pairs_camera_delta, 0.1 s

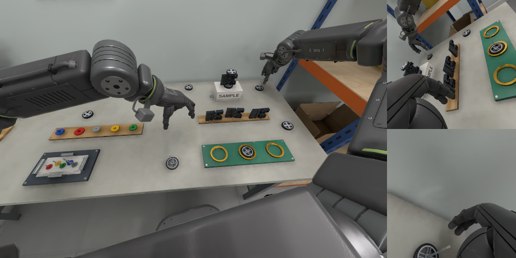R 353 -254 640, 0 61 79, 28 -76 58, 66, tips 13 0 105, 20 79 106, 5 78 105, -8 33 55, -18 32 50. L -43 -27 384, 0 60 80, -83 44 -33, 75, tips 12 5 105, 20 -83 106, 5 -83 105, -8 -34 55, -18 -33 50. Base. Camera 1223, 0 -60 -80

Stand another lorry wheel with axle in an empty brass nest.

R: position x=+0 y=+22 z=+31 rotation rx=+0.1 ry=-0.1 rz=+0.0 grip=-8 thumb thumb_x=+0 thumb_y=+5 thumb_z=+0 index index_x=+0 index_y=-3 index_z=+0 middle middle_x=+0 middle_y=-5 middle_z=+0 ring ring_x=+0 ring_y=+0 ring_z=+0 little little_x=+0 little_y=+0 little_z=+0 | L: position x=+0 y=+0 z=+0 grip=-1 thumb thumb_x=+0 thumb_y=+0 thumb_z=+0 index index_x=+0 index_y=+1 index_z=+0 middle middle_x=+0 middle_y=+1 middle_z=+0 ring ring_x=+0 ring_y=+0 ring_z=+0 little little_x=+0 little_y=+0 little_z=-1
